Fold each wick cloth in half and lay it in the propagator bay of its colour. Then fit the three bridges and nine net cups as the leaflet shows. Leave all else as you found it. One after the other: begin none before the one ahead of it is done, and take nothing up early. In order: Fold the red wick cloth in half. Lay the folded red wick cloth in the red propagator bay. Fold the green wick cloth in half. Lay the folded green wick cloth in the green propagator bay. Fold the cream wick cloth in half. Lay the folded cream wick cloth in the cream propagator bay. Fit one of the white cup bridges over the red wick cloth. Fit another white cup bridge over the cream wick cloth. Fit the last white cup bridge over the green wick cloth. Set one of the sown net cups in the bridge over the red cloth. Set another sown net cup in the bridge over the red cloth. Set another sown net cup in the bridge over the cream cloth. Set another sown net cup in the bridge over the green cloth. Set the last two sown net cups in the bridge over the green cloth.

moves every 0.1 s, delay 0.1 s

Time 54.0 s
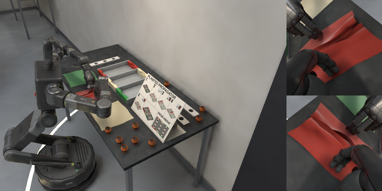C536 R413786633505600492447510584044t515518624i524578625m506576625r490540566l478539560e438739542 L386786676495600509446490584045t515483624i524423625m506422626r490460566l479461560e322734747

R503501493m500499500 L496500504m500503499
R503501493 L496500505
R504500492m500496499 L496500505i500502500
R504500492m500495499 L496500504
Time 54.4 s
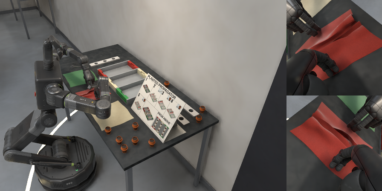C536 R414786631505600492447510584045t515517624i524577625m507580626r490540566l478539560e438739539 L385786678495599509446490584045t515483624i524421625m506424625r490460566l479461560e319733747

R503500493 L496500504i499504500
R502500494i499499500m500497500 L496500505m500499501
R503500494m499500500 L496500505i499504500
R503500494m500501500 L496500505
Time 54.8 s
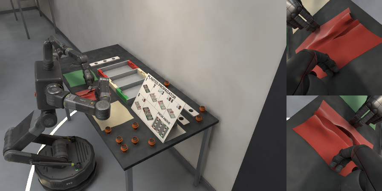C536 R416786628505599491447510584044t515517624i524578625m506575625r490540566l478539560e437739537 L384786680495599509446490584045t515483624i524422626m506424625r490460566l479461560e316733747

R504500493m500502500 L496499504i500504500
R503500493i500497500 L496500504i500504499
R503500494 L496500504i500504499
R503500494i500496500 L496499504
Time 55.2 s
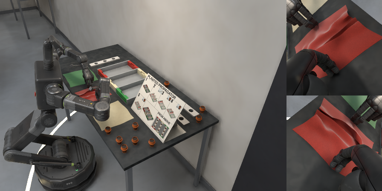C536 R417786626505599491447510584045t515517624i524578625m506576625r490540566l478539560e436739535 L382786682495599509446490584044t515483624i523424626m506423626r490460566l479461560e314733747

R503500493 L496499505i500501500m500501499
R503500493i500496500 L497499504i500498500
R503500494 L497500504
R503500494i500496499 L497500503i500498500
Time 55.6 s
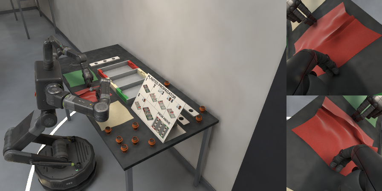C536 R418786624505599491447510584044t515517624i524577626m506576625r490540566l478539560e436739533 L381787684494599509446489584042t515483624i523426625m506424625r490460566l479461560e311732746

R503500494 L497500503
R502500495 L497500503
R502499496i499500500
Ri500502501 L498501501
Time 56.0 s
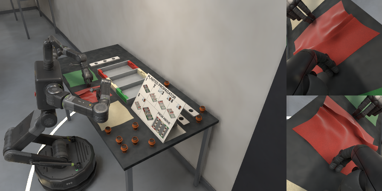C536 R420787622505599491447510584042t515517624i524573625m506576625r490540566l478539560e435739531 L380787685495599509446490584044t515483624i523423625m506424625r490460566l479461560e308732746

R500499499i500503501 Li500501501
hold
Ri500501500
L499501501i501502500
R499498500t500495500i500507500m500505500 L499500501t500506500i501495500m500494500
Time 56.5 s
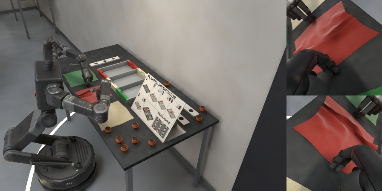C536 R420787622505599491447510584043t515517625i524576626m506576625r490540566l478539560e435739530 L380787685495599509446490584044t515483624i523423626m506424625r490460566l479461560e308732746

R499495500t500489500i500514499m500511500 L499497500t500512501i501488500m500488501
R499492500t500484500i500518499m500516500 L499494500t500516500i500480499m500483500
R499489499t500482500i500517500m500517500 L499490499t500518500i500477498m500482500
R498488498t500482499i500514500m500518500 L499488498500501500500t500518499i499482499m500482500
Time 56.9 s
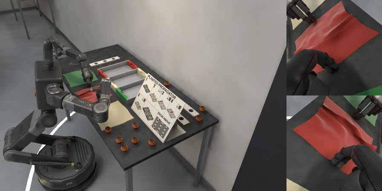C536 R420785622505599491447510584069t515505625i524591625m506589625r490540566l478539560e435738531 L380785686494599509446489584071t515495625i524408626m506410625r490460566l479461560e308731746

R496489497t500485498i500509500m500514500 L497488497500502500500t500514499m500486500
R492491496501500500500i500506499m500509500 L496491495500506500500i500497500
R488495494i500504499 L493494493499510500500
R485497492501500501500i500503499 L491497492499512500500
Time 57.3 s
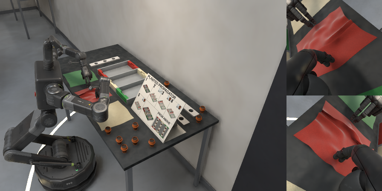C536 R418781621505600492447510584096t515488623i524603625m506606625r490540566l478539560e435737530 L379782685495599509451490586096t515511623i524394624m506394625r490460566l479461560e308731746

R483499491502500501500 L490499491498513500500
R482499491i500501500 L490499490498514499500
R482500491502500501500 L491499490498514500500
R482499491 L491499491499513500500
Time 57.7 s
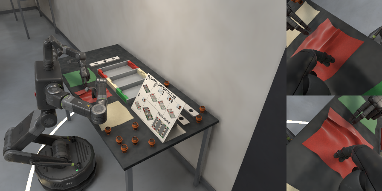C536 R411781618505600494447508584096t515488623i524606624m506606625r490540566l478539560e433737526 L375781681497600507467492594096t515512623i524395624m506394625r490460566l479461560e309731746

R482499491501500501500 L491500491499513500500
R483499492501500501500 L490500491499513500500
R483500492502499501500 L490500491498514500500
R485501493 L491500492499512500500
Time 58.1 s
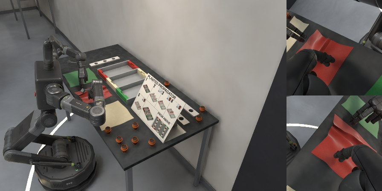C536 R405781615503600495447506584096t515488623i524606624m506606625r490540566l478539560e432738523 L372781678498600506485494599096t515512623i524395624m506394625r490460566l479461560e311732746

R488503494 L494502494499509500500
R492504496 L496504496499505500500
R496506497e499500497 L497506498
R498507499 L498506499500501500500
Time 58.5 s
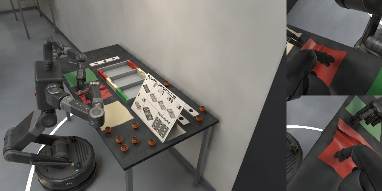C536 R400782613503600496446505584096t515488623i524606624m506606625r490540566l478539560e430739521 L370783676499600505496495600096t515512623i524395624m506394625r490460566l479461560e313733746

R499507499 L499507499
R499505500 L500506499
R500504499 L500504499
R500503499 L500502499
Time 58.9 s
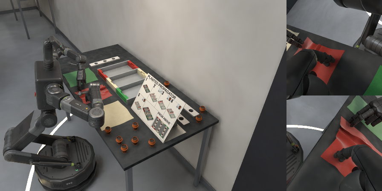C536 R400785613503600496446505584096t515488623i524606624m506606625r490540566l478539560e430739521 L369786676499600505497495600096t515512623i524395624m506394625r490460566l479461560e313734746

hold
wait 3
L499499500
hold
hold
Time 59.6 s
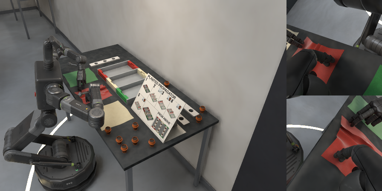C536 R400786613503600496446505584096t515488623i524606624m506606625r490540566l478539560e430740520 L369786676499600505497495600096t515512623i524395624m506394625r490460566l479461560e313734746

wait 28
L499500500
R500501500 L499502500
R500503500 L499503500
R500505499 L500504500
R499505499 L500504500
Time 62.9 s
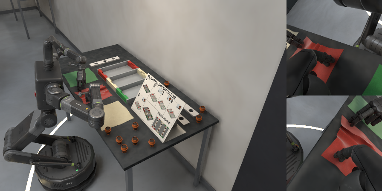C536 R400786613503600496446505584096t515488623i524606624m506606625r490540566l478539560e430740520 L369787676499600504497496600096t515512623i524395624m506394625r490460566l479461560e313734746

R499505499
R500504499 L499502500
R500502499
Rm500501501
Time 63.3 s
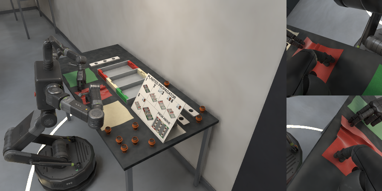C536 R400787613503600498446503584096t515488623i524606624m506606625r490540566l478539560e430741520 L369787676500600503497497600096t515512623i524395624m506394625r490460566l479461560e312734746

Rm500501501 L500501500m500499501
L500501500502500500500
Rm500502501
hold
L500502500
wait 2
Lm499498501
Rm500503500
R500502498
L499502501
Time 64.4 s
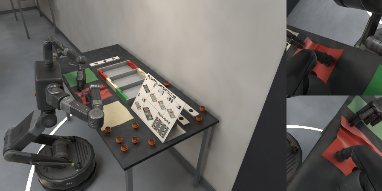C536 R400787613503600498446503584096t515488623i524606624m506606625r490540566l478539560e429741520 L369787676500600503497497600096t515512623i524395624m506394626r490460566l479461560e312734746

R501502498 L499501502
R501501497 L498501502
R501501497 L498501503m500499500
R501502497499500500500 L498501503
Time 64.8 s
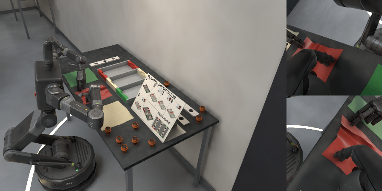C536 R401787612502600498446503584096t515488623i524606624m506609625r490540566l478539560e429741519 L369787676500600504496496600096t515512623i524395624m505392626r490460566l479461560e311734746

R501501497m500499500 L498501503m501501500
R502501496 L497501503m502503500
R502501496m500496501 L497501503
R502501496 L497501503m502506501
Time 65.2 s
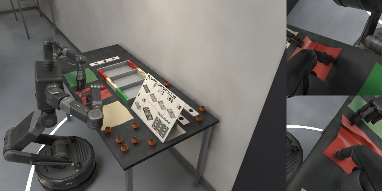C536 R401787612502600498446503584096t515488623i524606624m506612624r490540566l478539560e428741518 L368787678500600504496496600096t515512623i524395624m505389625r490460566l479461560e310733746

R501501496m500493502 L497501503m502506501
R502501496m500492502 L497501504m502507501
R502502496m500490502 L497501504m502508501
R502502496m500489502 L498502504
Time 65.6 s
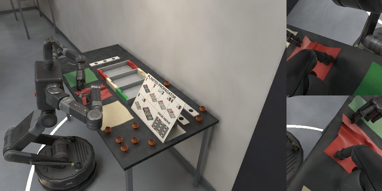C536 R402787611502600498446503584096t515488623i524606624m506612624r490540566l478539560e428740517 L367787679500600504496496600096t515512623i524395624m506390624r490460566l479461560e308733746

R502501496m500488502 L498502503m501508502
R502501495m500487502 L497501503
R502502495m500488502 L497501504m501509502
R502502496m500488502 L497502504m501510502
